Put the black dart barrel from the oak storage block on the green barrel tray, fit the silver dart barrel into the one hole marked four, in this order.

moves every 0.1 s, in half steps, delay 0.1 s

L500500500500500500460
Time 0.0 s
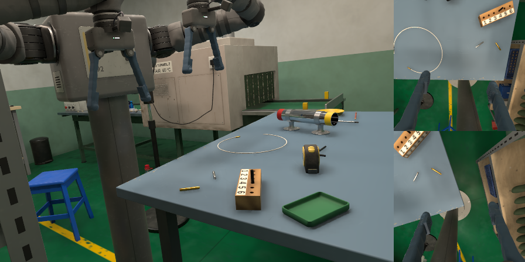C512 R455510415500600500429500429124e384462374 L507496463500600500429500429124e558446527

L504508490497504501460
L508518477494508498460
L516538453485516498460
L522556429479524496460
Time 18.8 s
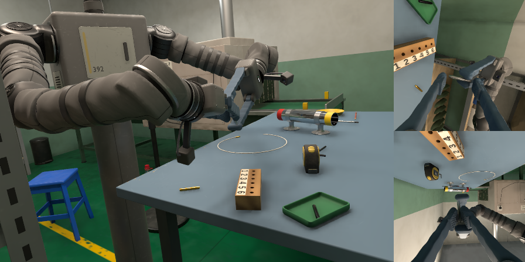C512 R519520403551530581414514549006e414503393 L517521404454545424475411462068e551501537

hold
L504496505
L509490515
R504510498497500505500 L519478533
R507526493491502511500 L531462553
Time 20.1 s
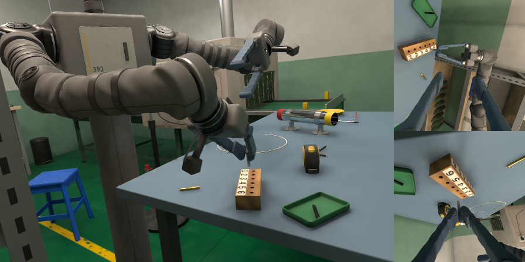C512 R525543396543566562417501556006e425496396 L528503421454545424475411462070e555490553

R502524497
hold
hold
hold
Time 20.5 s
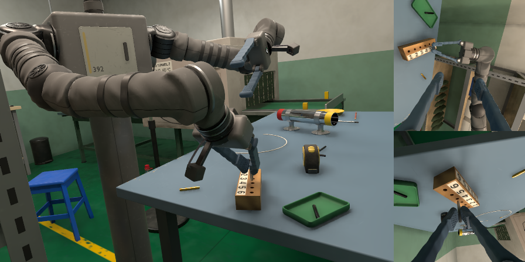C512 R526549395541571558418501557006e427496398 L528503421454545424475411462070e555490553

hold
R501500498
R501502498
R501504498501500498500
R501506498
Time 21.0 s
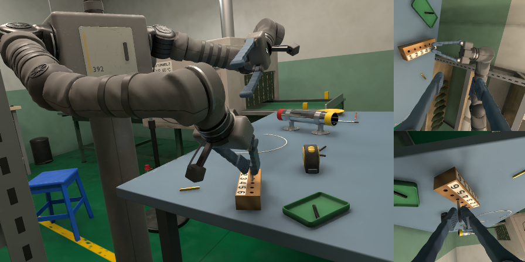C512 R526550395541571558418501557006e427496398 L528503421454545424475411462070e555490553

R501512498
R500516500
R500520500
R500522500
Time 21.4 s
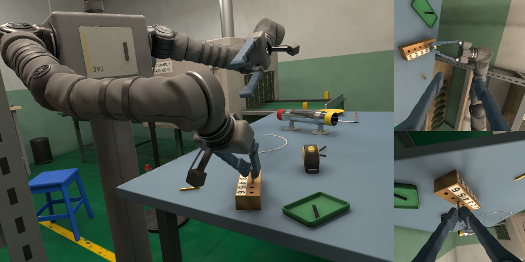C512 R526552394541570558418501557006e428496398 L528503421454545424475411462070e555490553

R500520500
R500516500
hold
hold
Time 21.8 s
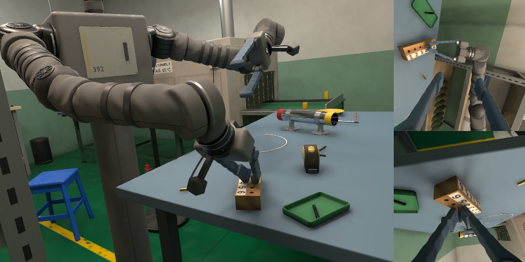C512 R526555394541570558418501557006e429497400 L528503421454545424475411462070e555490553

hold
R500500500500500500510
hold
hold
hold
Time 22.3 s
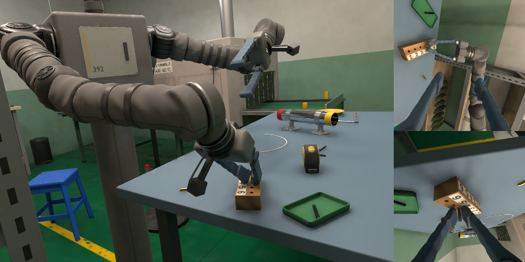C512 R526555394541570558418501557015e429497400 L528503421454545424475411462070e555490553

R498498499
R494490494
R487478483
R477456466
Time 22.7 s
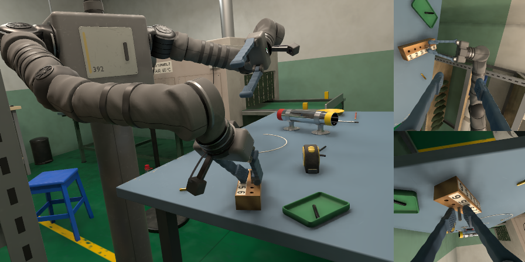C512 R525554394541570558418501557016e428497399 L528503421454545424475411462070e555490553

R466434452
R459412441
R458402440500500500500
R464412449
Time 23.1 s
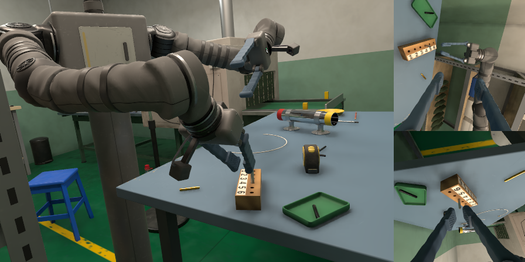C512 R520543386541570558418501557016e423493394 L528503421454545424475411462070e555490553

R471434463
R484464480
R492484490
hold
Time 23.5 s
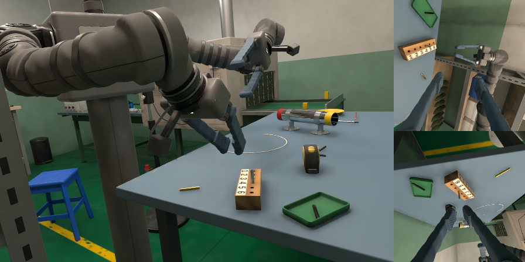C512 R515532379541570558418501557016e419486389 L528503421454545424475411462070e555490553

R500500500
hold
hold
hold
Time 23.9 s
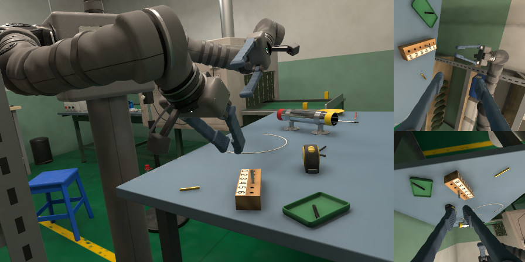C512 R515532379541570558418501557016e419486389 L528503421454545424475411462070e555490553

hold
hold
hold
hold
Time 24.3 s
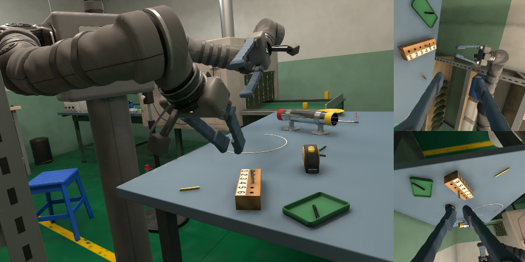C512 R515532379541570558418501557016e419486389 L528503421454545424475411462070e555490553

hold
hold
hold
hold
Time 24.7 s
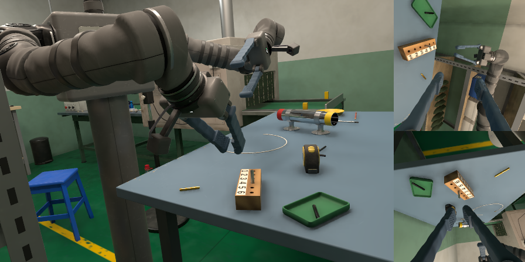C512 R515532379541570558418501557016e419486389 L528503421454545424475411462070e555490553

done
